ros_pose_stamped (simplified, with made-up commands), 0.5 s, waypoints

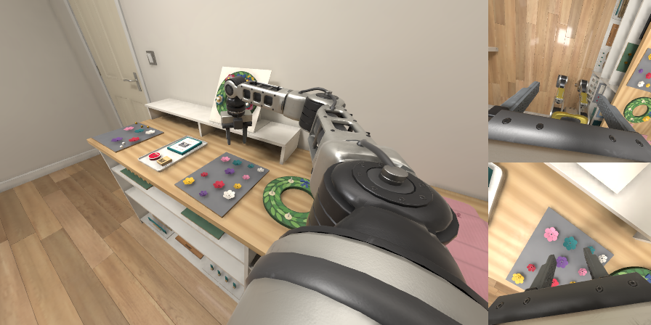R 457 -563 126, 7 -8 -99, -70 -72 0, 52. L 389 106 395, 0 0 -100, 0 -100 0, 110. Base. Head -56 35. Camera 89 -73 446, 46 -68 -57, -83 -56 0
right_pose: {position: {x: 0.4572, y: -0.5632, z: 0.1264}, orientation: {x: 0.925, y: -0.376, z: 0.049, w: 0.022}}
right_gripper: {position: 0.0524}
left_pose: {position: {x: 0.3895, y: 0.1058, z: 0.3947}, orientation: {x: 1.000, y: 0.000, z: 0.000, w: 0.001}}
left_gripper: {position: 0.1100}
base: {forward: 0.0000, left: 0.0000, turn_left: 0.000}
head: {pan: -0.977, tilt: 0.612}

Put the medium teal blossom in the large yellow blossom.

right_pose: {position: {x: 0.4578, y: -0.5623, z: 0.0267}, orientation: {x: 0.926, y: -0.373, z: 0.050, w: 0.017}}
left_pose: {position: {x: 0.3894, y: 0.1060, z: 0.3947}, orientation: {x: 1.000, y: 0.000, z: 0.000, w: 0.001}}
base: {forward: 0.0002, left: 0.0000, turn_left: 0.000}
head: {pan: -0.976, tilt: 0.612}
